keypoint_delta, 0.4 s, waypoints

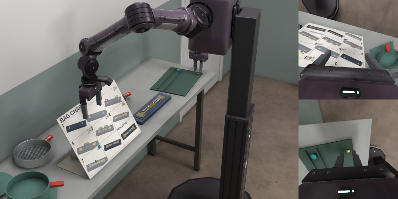R 282 1214 2472, 0 100 0, 86 0 -51, 26. L -258 971 1608, 0 100 0, -38 0 -93, 110. Base. Camera 1259, -1 50 87, 100 2 0

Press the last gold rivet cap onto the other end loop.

R499503498 L500500500 B500500500
